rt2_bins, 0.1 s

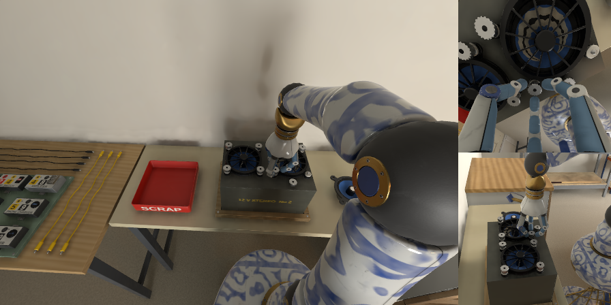R 426 26 215, 0 0 -100, -90 -44 0, 30, tips 0 -23 146, 20 11 146, -20 11 146. Base. Camera 20 155 711, 69 4 -73, 5 -100 0

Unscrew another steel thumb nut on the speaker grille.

0 128 128 128 128 128 128 202 128 128 128 128 128 128 128 128 128 128 128 128
